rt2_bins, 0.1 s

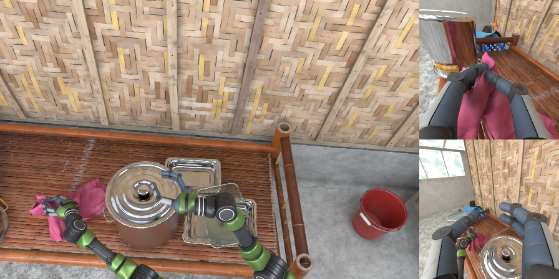R 450 495 693, 59 81 4, 81 -59 0, 35, tips 0 -27 146, 12 26 147, -12 26 146. L 559 1018 252, 39 88 -26, 92 -40 0, 0, tips 0 0 144, 12 -9 149, -12 -18 144. Camera -176 384 1783, 60 -3 -80, 4 -100 7

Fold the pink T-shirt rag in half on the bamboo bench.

0 128 128 128 128 128 128 185 128 128 128 128 128 128 128 128 128 132 125 134 128 128 128 255 128 126 126 128 130 127 128 130 128
